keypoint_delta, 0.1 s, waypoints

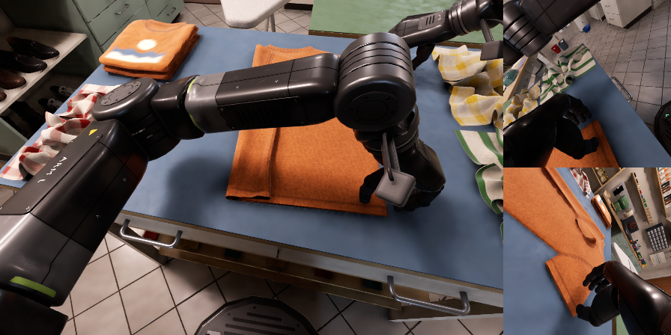R 324 349 513, 6 95 31, -95 -4 31, 35, tips 14 22 124, 21 72 126, 4 72 125, -12 73 122, -27 75 109. L 201 354 171, -7 100 1, -99 -7 15, 38, tips 15 -20 124, 21 -73 125, 4 -73 125, -13 -74 122, -28 -76 109. Base. Head 9 46. Camera 1238, -2 83 56, 100 3 0

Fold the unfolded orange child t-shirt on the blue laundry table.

R504512500496500501504500499t500500500i500499500m500499500r500499500l500500500 L502512502t500500500i500500500m500500500r500500500l500501500 B500500500 E499500
